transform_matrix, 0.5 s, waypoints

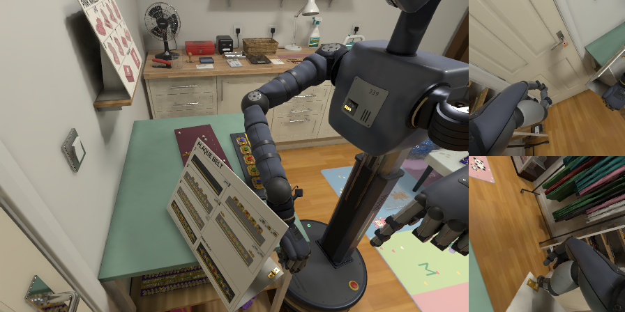R 443 215 53, 28 11 -96, -36 93 0, 11, tips 15 28 125, 15 66 126, 6 44 75, -10 40 66, -21 39 60. L 397 385 414, 0 0 -100, -100 0 0, 0, tips 33 -78 94, 28 -110 122, 5 -40 64, -10 -38 59, -22 -37 55. Base. Camera 729 474 718, -31 -72 -62, -93 37 3
right matrix: -0.892 -0.358 0.275 0.443 -0.342 0.934 0.106 0.215 -0.295 0.000 -0.956 0.053; gripper: 0.011; thumb: 0.015 0.028 0.125; index: 0.015 0.066 0.126; middle: 0.006 0.044 0.075; ring: -0.010 0.040 0.066; little: -0.021 0.039 0.060
left matrix: -0.002 -1.000 0.005 0.397 -1.000 0.002 0.003 0.385 -0.003 -0.005 -1.000 0.414; gripper: 0.000; thumb: 0.033 -0.078 0.094; index: 0.028 -0.110 0.122; middle: 0.005 -0.040 0.064; ring: -0.010 -0.038 0.059; little: -0.022 -0.037 0.055
base: 0.000 0.000 0.000

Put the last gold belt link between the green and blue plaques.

right matrix: -0.889 -0.366 0.274 0.470 -0.350 0.931 0.108 0.205 -0.295 0.000 -0.956 0.028; gripper: 0.012; middle: 0.006 0.044 0.074; ring: -0.009 0.040 0.066; little: -0.021 0.040 0.060
left matrix: -0.001 -1.000 0.003 0.398 -1.000 0.001 0.003 0.384 -0.003 -0.003 -1.000 0.413; index: 0.028 -0.109 0.122; middle: 0.006 -0.040 0.065; ring: -0.010 -0.038 0.058
